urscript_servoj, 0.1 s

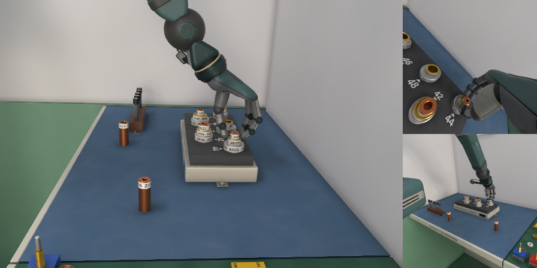R joints 18 66 81 -4 0, 697 -186 96, 0 0 -100, 95 -30 0, 25, tips 15 27 124, 24 66 126, 6 67 125. Torso joints 797. Camera 284 -807 356, 45 83 -34, 89 -46 5
servoj([0.3076, 1.1589, 1.4115, -0.0770, -0.0046])
rq_move(189)
set_thumb([0.015, 0.027, 0.124])
set_index([0.024, 0.066, 0.126])
set_middle([0.006, 0.067, 0.125])
set_torso([0.797])

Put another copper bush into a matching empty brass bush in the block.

servoj([0.3084, 1.1591, 1.4109, -0.0767, -0.0052])
rq_move(192)
set_thumb([0.015, 0.028, 0.124])
set_index([0.024, 0.067, 0.125])
